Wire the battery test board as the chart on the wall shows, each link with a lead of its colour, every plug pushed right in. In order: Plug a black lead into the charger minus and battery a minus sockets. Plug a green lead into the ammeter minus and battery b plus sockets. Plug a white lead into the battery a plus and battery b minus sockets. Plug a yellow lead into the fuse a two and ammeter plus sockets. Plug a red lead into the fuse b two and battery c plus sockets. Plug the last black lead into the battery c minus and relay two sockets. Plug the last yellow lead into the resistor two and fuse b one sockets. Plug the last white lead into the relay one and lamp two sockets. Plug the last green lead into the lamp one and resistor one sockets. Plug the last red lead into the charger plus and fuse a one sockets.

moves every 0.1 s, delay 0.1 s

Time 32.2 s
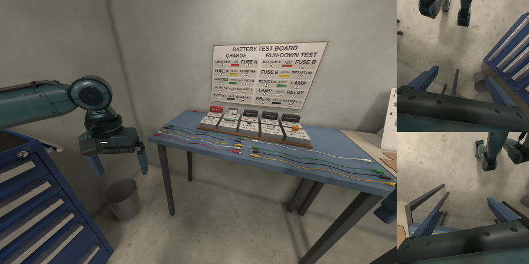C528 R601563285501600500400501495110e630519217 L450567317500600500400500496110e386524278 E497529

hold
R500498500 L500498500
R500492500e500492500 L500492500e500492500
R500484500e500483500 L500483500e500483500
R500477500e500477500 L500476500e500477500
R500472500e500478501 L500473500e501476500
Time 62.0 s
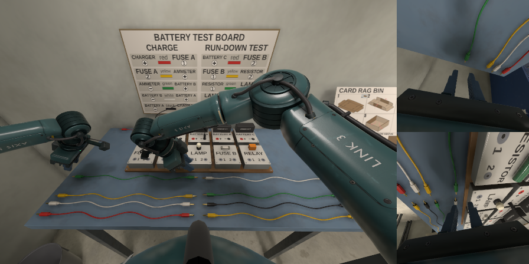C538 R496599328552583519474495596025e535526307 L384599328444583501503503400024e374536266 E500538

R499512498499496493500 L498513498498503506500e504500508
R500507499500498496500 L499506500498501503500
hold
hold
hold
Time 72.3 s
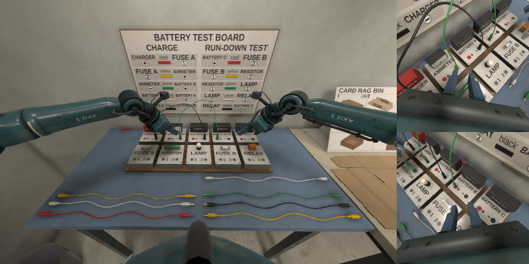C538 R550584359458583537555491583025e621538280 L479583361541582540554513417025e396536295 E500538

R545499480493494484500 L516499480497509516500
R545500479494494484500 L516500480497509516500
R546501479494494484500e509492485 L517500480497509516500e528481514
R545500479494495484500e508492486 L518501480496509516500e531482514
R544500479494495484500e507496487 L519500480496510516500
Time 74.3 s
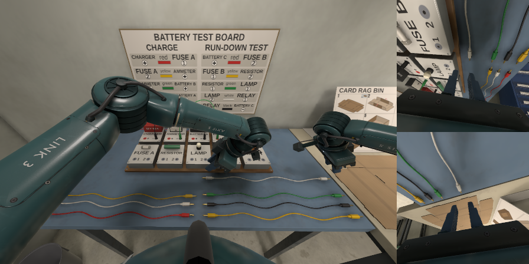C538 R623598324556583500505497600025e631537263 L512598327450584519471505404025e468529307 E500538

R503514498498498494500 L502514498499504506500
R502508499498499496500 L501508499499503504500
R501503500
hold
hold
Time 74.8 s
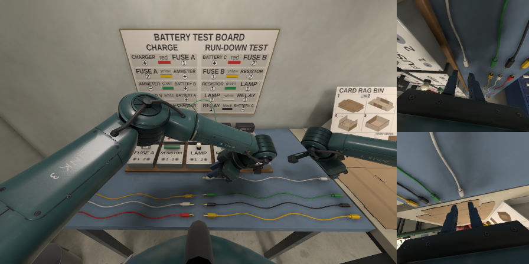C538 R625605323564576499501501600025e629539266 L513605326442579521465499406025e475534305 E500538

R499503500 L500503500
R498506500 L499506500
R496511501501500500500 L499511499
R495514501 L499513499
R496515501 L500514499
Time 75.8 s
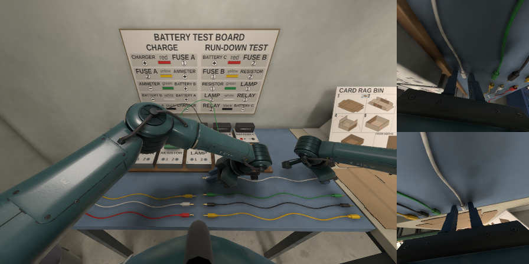C538 R623614324564577499501500600025e628542270 L513613326442579521465500406025e476539305 E500538

hold
R500500500500499500475 L500500500500499500476
hold
hold
hold
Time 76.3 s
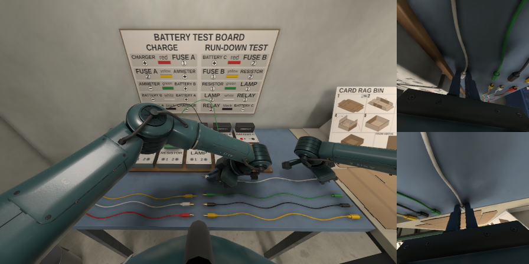C538 R623614324564576500500500600011e628542269 L513614326442579521466500406011e476539305 E500538

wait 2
R500496500 L500496500
R499492501500501501500 L499492501501500499500
R497485502501502503500 L497484502502498496500
R494478503502502506500 L495478504502496494500
R490472505504503509500 L493473506502494491500
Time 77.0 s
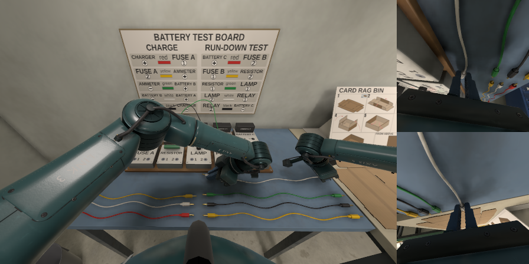C538 R622610324563578500502499600011e628541269 L512610326444580522466502406011e474536306 E500538

R487469508505504512500 L491469507503492488500
R485467509505505513500 L490467509504490485500
R483467509505506514500 L490467509505490485500
R482467510505506515500e501488496 L491467509505490485500
R481467510505506515500 L492467509505490484500
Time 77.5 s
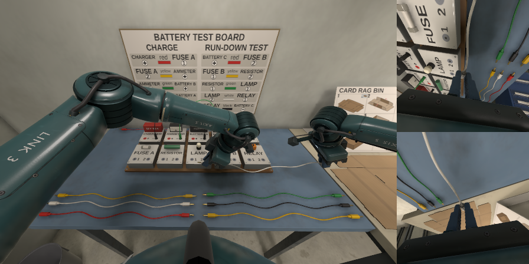C538 R615594328545589503510492599011e630536264 L508594330460589520482514403011e457524309 E500538

R480467510506505515500 L492467510505490484500
R478467510506505515500 L493468510505490485500
R476470512506506515500 L493470512504490485500
R473474513505506515500 L490473513504490484500
R468479516505505515500 L487480516505489484500
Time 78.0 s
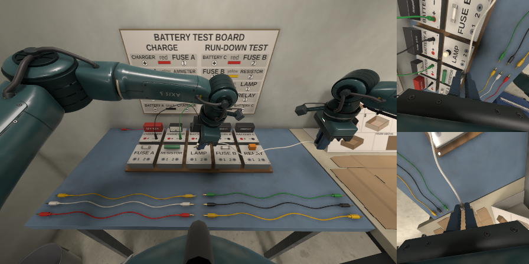C538 R604577333520598509523486596011e630532264 L504577335483596523505525403011e439516308 E500538

R464484518506505515500 L485485518505490484500
R461489521506506515500 L483489520505490485500
R459493522506506515500 L482493521505490485500
R457496522506505515500e492497514 L483496522505490484500
R456499522506505515500e492497513 L483499521505490484500
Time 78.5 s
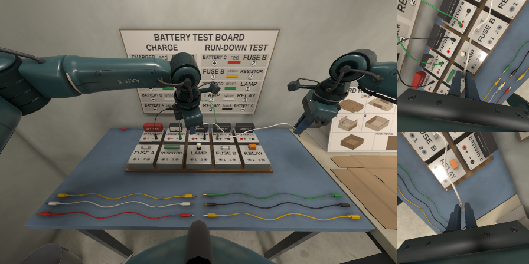C538 R585569343494598518537485592011e626530271 L496569344506595531531528409011e420517304 E500538

R456502522506505515500 L483503521505490484500
R455506522506506515500 L484506522505490484500
R455508522506506515500 L486509522505490484500e476514490
R457511522506505515500 L489512521505490485500e479516491
R462516521506505515500 L495516520505490485500e485518494
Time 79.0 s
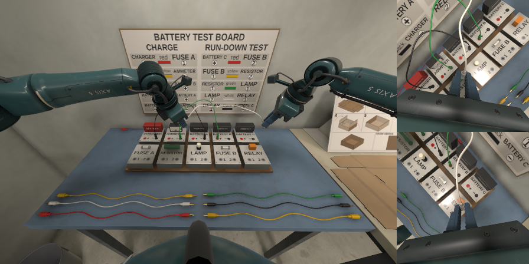C538 R562570354471591529549488586011e622531279 L487570356526587542554522419011e405525299 E500538

R467521521506506515500 L500520520505490484500e490522497
R474524519506505514500 L507524518505491485500
R480527517506505513500 L512526517505491486500
R484528515505505512500 L515527515504492487500
R486527514505504512500 L515526514504492488500
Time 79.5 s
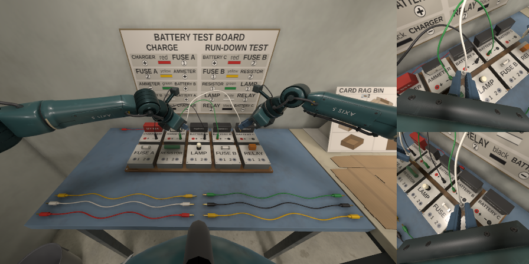C538 R545581365452577542559494580011e618539284 L489581366540574555572511432011e401537298 E500538

R488523512504503510500 L513522512504493489500
R491518510503503508500 L512518510503494491500
R493513507503503506500 L508513507502496494500
R495508504 L505508505501498496500
R498504502501501501500 L502504502501499498500
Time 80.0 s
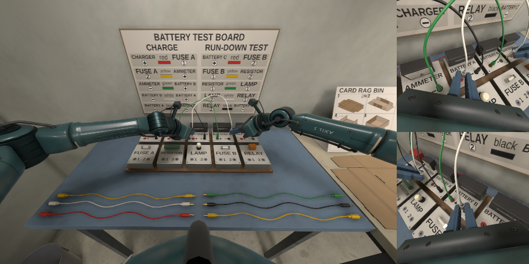C538 R539592371442565549565499576011e616547286 L495592372545563563581501441011e405549300 E500538

hold
hold
hold
hold
hold
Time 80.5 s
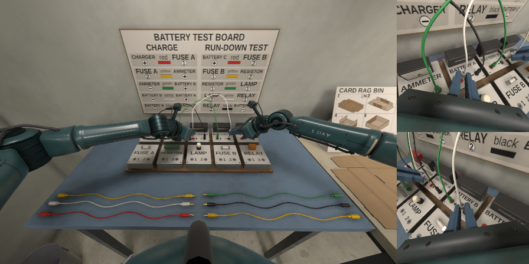C538 R538593371442564551566499576011e616548286 L496593373546561564581500442011e405551300 E500538

hold
R500502500500500501500 L500502500499500499500
R500505500499500502500 L500504499499500497500
R500507500 L500506499
R499507500 L500507500
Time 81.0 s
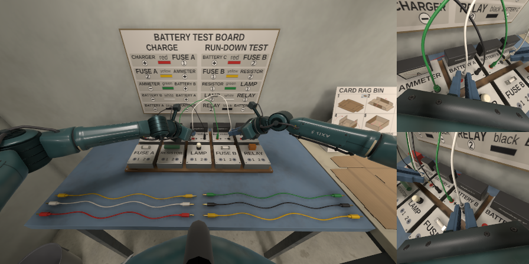C538 R538594371441564550566501575011e616549286 L496595373547561564581497442011e405551300 E500538

R499510499 L501509500
R500514499 L501513500e501503500
R500515500 L500515500
R500518499 L500516500
R500520499 L500518500
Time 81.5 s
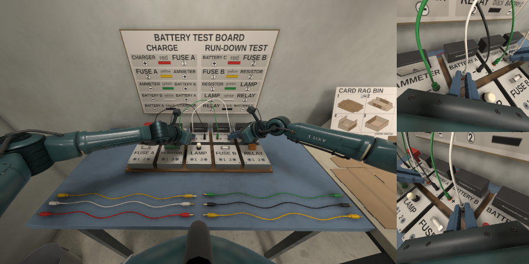C538 R538599372441563551566501575011e616551286 L496599373548560565581498442011e405554300 E500538

R500523499 L500521499
R500523499 L500518499
R500517499 L500517499
R500510499 L500509499
R500502499 L500502500
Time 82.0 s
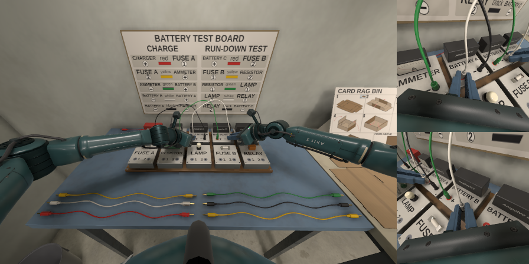C538 R538600373440561552566500575011e616553287 L496601374548557566581498442011e405557300 E500538

R500501499 L500501500
L500500500
hold
hold
R500500499499499500514 L500500500499500500514
hold
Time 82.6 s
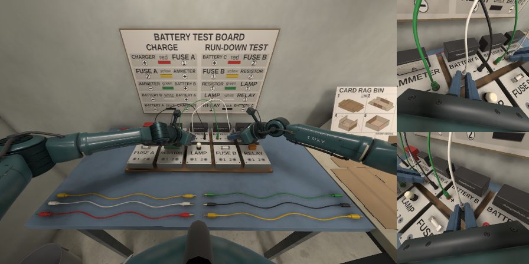C538 R538600372441563550566501575011e615552286 L496600373547560564581498442011e405555300 E500538

hold
hold
hold
hold
R501499500 L500499499
R502497499e502494499 L499497498
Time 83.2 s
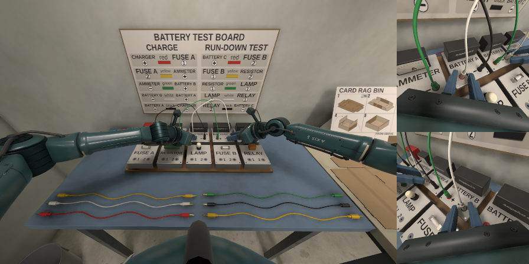C538 R538600371441564549565501576025e615552286 L496600373547561563581497442025e405555300 E500538

R504494496e505492496 L496494495
R506490494500500499500e507494493 L493491492
R507486491499500497500e508492492 L488486490499501502500
R506481489498498495500e506487495 L482481488498502505500
R503477486497497492500 L474477485496504508500
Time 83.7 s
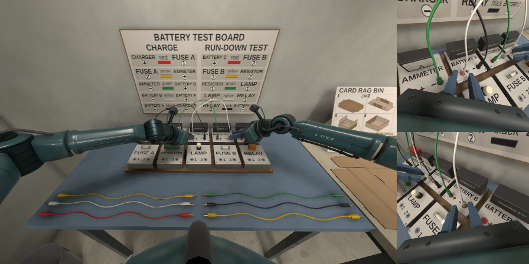C538 R541594368443566548564500577025e618547283 L491594368546563562581499441025e400549297 E500538

R499474484496496489500 L467475483494506511500
R494476482495495486500 L461476482493508514500
R491481481494494485500 L458481480492508516500
R488487478493494484500 L454486478491508516500e481475480
R486492476494494484500 L452493476491508516500
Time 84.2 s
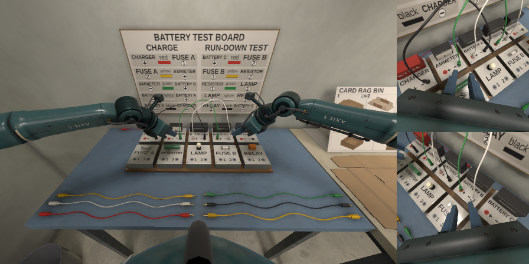C538 R539584359455581538557493582025e617539285 L473584359537578550573509432025e391537290 E500538

R483497475494493484500 L452498476492508516500
R482500475494494485500 L452500476492508517500
R480501475494494485500 L452501475491509517500
R480501475494494484500 L452501475491508516500
R479500475493494484500e470480519 L453501475492508516500
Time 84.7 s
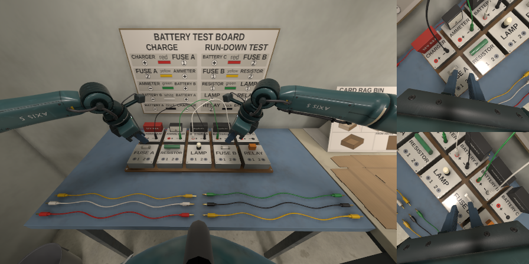C538 R530583346478594525545487588025e608531293 L448582346518593533557517420025e381531279 E500538

R479500474493494484500e466482519 L453501475492508517500
R478500474494494484500e464485518 L454500475491508517500
R478501474494494485500e461488517 L455500475491508516500
R477501475494494485500 L456501476492508516500
R477504475494494484500 L458503476492508517500
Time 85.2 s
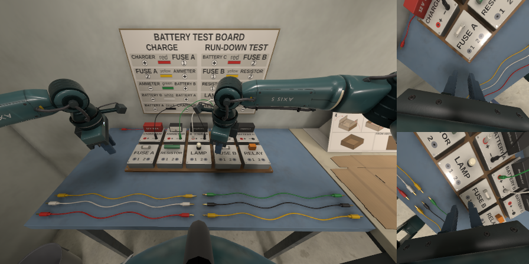C538 R519583332504599513531486594025e590523303 L424583333495598518539519410025e375531269 E500538

R477507476494494484500 L460506477492508517500
R478512477494494484500 L462511478492508516500
R479517477494494485500 L464516479492507516500
R479521478494494485500 L466520479492508516500
R479522480494494485500 L469522481492508516500e497504492
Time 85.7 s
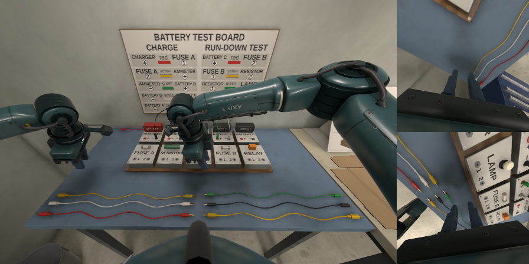C538 R508589320532595505517489598025e565521309 L403588321467594507520515403025e372533261 E500538

R479523481494494485500 L471522481492507515500
R480522482494495486500 L473520483493507514500
R481521482495495487500 L475520483493507514500
R482518484496495488500 L478518485494506512500
R484515486496496490500 L482515487495505510500
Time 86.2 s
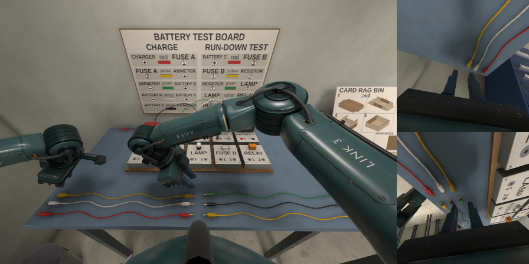C538 R498600311556583500505497600025e540530309 L388599312444583501504505400025e370536257 E500538

R488512490497497493500 L487512490496504508500
R492508493498498495500 L491508494497503506500
R496504497 L495504497
R498502499500499499500
L500500500500500500500
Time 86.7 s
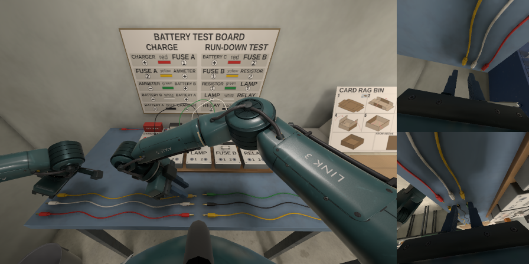C538 R493605307564577499501500600025e527536305 L383604308436577500499500400025e370538255 E500538

hold
hold
R501503500 L500503500
R502506501 L500508500
R503511501 L499513500
R504514502 L499516501501499500500
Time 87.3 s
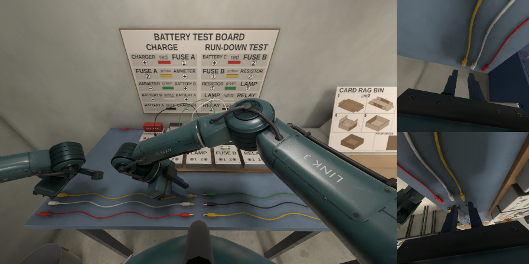C538 R493606307564577500500500600025e527537305 L383605308436577500499499400025e370539256 E500538

R503515501 L500516500
R502513501 L500515500
R500510500 L500511500
R500507500 L500507500
R500504500
